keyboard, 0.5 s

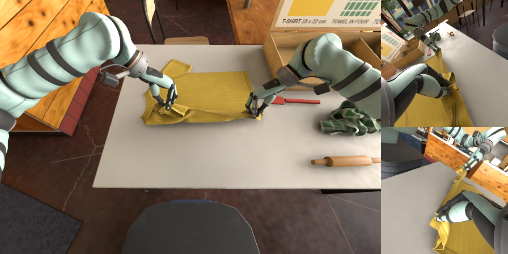R 212 395 254, 0 95 -32, -100 1 2, 0, tips 13 33 106, 19 45 106, 4 46 106. L -74 346 251, -1 96 -28, -98 -6 -18, 0, tips 10 -35 104, 18 -43 106, 3 -47 105. Base. Head 0 46. Camera 1212, 0 89 46, 100 0 0

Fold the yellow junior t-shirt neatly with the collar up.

R> a1 f2 w10 k3 L> f6 w19 k4
